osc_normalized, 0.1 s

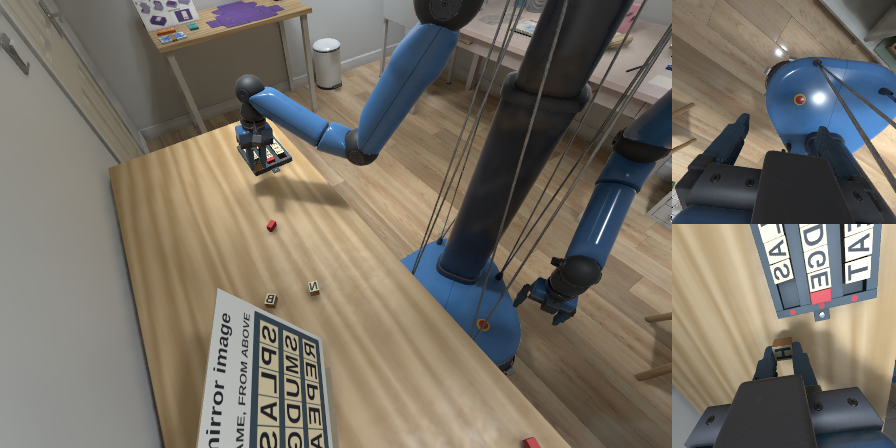R 178 -677 854, 15 -10 -98, -81 56 -18, 25. L 133 211 576, 0 0 -100, -8 -100 0, 94. Base. Camera 703 -89 1448, -54 -33 -77, -46 88 -6

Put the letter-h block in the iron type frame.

[-0.083, -0.075, -0.008, -0.001, -0.002, 0.030, 0.69, 0.000, 0.000, 0.000, 0.000, 0.000, 0.000, -1.00, 0.000, 0.000, 0.000]
